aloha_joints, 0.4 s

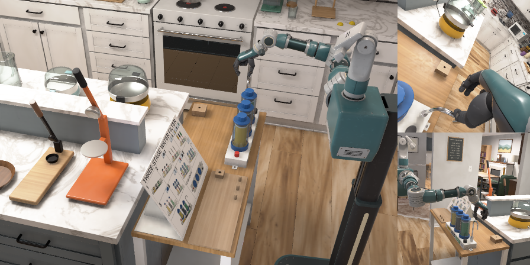R joints 125 101 -117 93 83 -60 0, 444 -570 1095, 0 -1 -100, 99 -14 0, 36, tips 15 22 124, 24 73 126, 6 72 125, -10 40 66, -21 39 59. Torso joints 790. Base. Camera 417 1376 2185, 10 -79 -60, -99 -14 2
[2.182, 1.770, -2.048, 1.616, 1.449, -1.053, 0.003, 0.37, 0.015, 0.022, 0.124, 0.024, 0.073, 0.126, 0.006, 0.072, 0.125, -0.010, 0.040, 0.066, -0.021, 0.039, 0.059, 0.790, 0.000, 0.000, 0.000]

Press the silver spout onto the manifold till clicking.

[2.165, 1.769, -2.069, 1.613, 1.450, -1.014, 0.005, 0.37, 0.015, 0.022, 0.124, 0.024, 0.072, 0.126, 0.006, 0.072, 0.125, -0.010, 0.040, 0.066, -0.021, 0.040, 0.059, 0.790, 0.000, 0.000, 0.000]
